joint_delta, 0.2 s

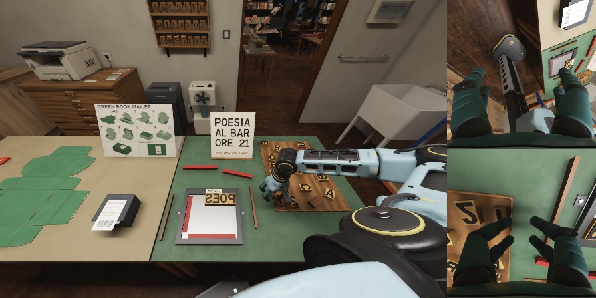R joints 42 89 -72 124 71 -65 -33, 328 -357 66, 0 1 -100, 31 95 1, 27, tips 19 -22 131, 19 21 131, -19 21 131, -19 -21 131. L joints 94 119 -71 117 -57 109 -36, 245 432 349, 0 -39 -92, 72 -64 27, 112, tips 19 66 131, 19 -66 131, -19 -66 131, -19 66 131. Torso joints 800. Base. Camera 125 -34 654, 65 -30 -70, -42 -91 0

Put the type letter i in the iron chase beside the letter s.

R478566485484529561419501t500500500i500501500m500501500r500499500 L500499500500499500500500 B500500500
